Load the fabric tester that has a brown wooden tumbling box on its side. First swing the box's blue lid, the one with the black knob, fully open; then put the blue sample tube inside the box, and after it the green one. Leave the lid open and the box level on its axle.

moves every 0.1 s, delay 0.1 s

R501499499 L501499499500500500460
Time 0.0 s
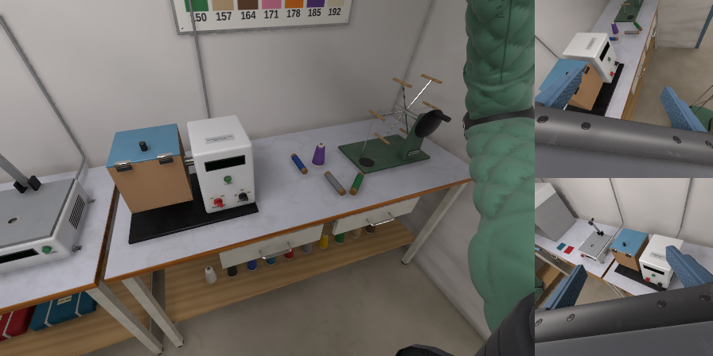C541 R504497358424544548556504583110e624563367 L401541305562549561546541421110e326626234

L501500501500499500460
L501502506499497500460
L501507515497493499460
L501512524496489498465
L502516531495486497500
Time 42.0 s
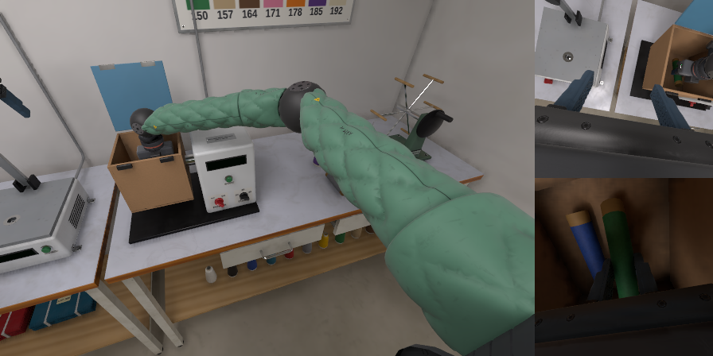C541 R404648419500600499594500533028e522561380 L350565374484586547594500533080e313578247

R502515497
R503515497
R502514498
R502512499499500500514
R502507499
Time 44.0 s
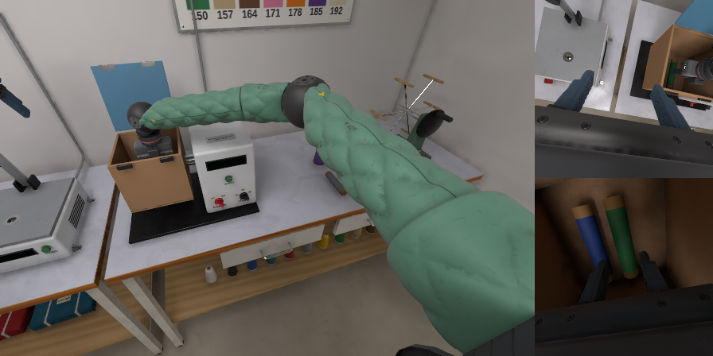C541 R404639418500600499594501533042e524558381 L350565373484586547594500533080e313578247

R501446499
R501446499
R501446499e489477496
R503447497503500500500
R505446495506500501540
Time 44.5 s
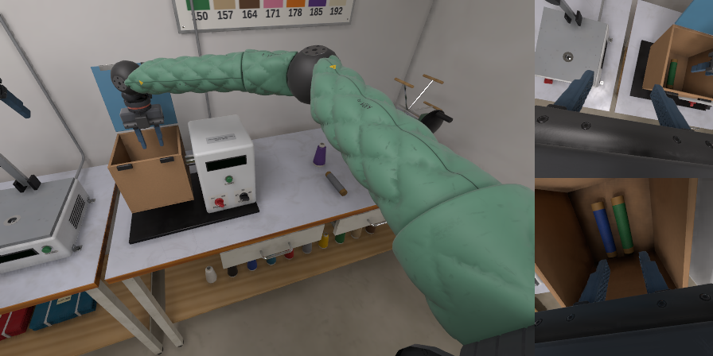C541 R404610418500600500594500533042e526544381 L350565374484586547594500533080e313579247

R510450492509500503540
R513454490513501505540
R514458488516500506540
R514464487517500506528
R513470489516500505500
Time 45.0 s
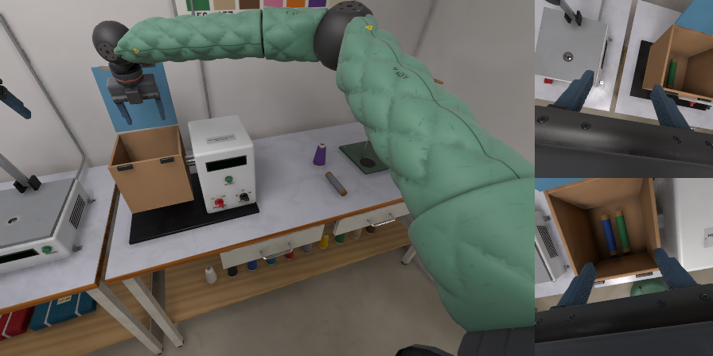C541 R409586413492597523594500533087e538525380 L350565374484586548594500533080e313578247

R511474490513500504500
R508480492509500503500
R506487495506500502500
R504494498503500501500
hold
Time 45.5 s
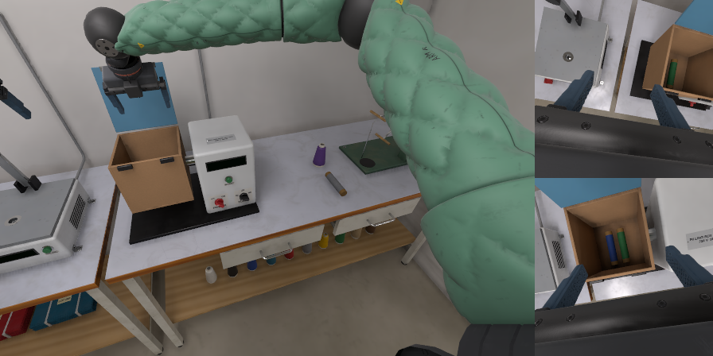C541 R413575410486590542594499533109e547515379 L350566374484586547594500533080e313579248

hold
hold
hold
hold
R502498498
R502497498
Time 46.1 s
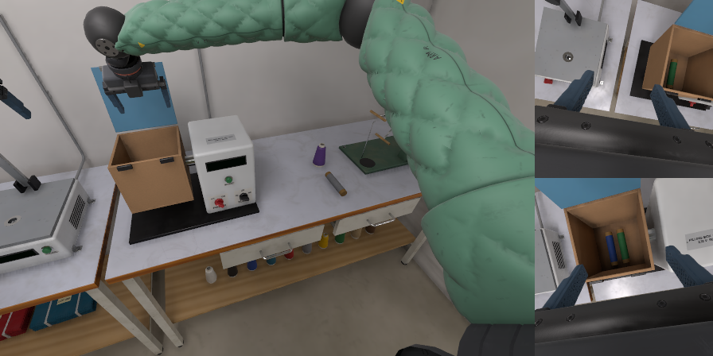C541 R413575409486590542594499533109e547515378 L350566374484586547594500533080e313578247

hold
hold
R502499499
hold
hold
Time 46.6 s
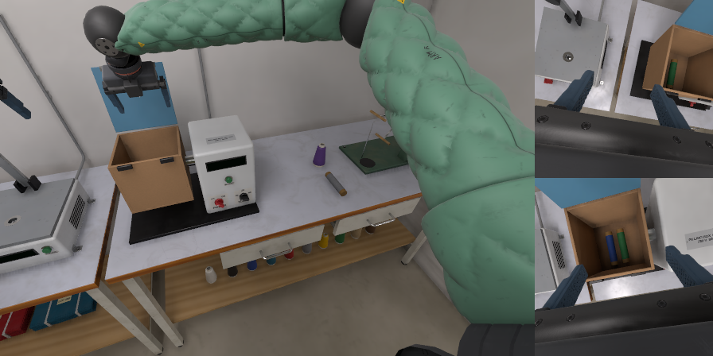C541 R413575409486590542594499533109e548514378 L350566374484586547594500533080e313578247

hold
hold
hold
hold
hold
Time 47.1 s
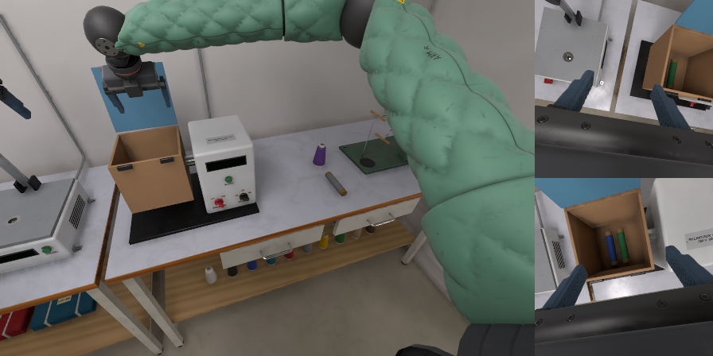C541 R413575409486590542594499533109e548514378 L350566374484586547594500533080e313578247

done
